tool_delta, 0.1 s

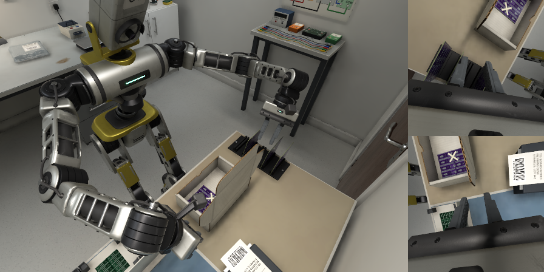R -20 552 218, 31 88 35, 75 0 -67, 30. L 227 555 535, -30 89 -35, -90 -14 41, 31. Base. Camera 707, 2 72 70, 100 -3 0

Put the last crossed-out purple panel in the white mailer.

L486477482495495517500 B500500500
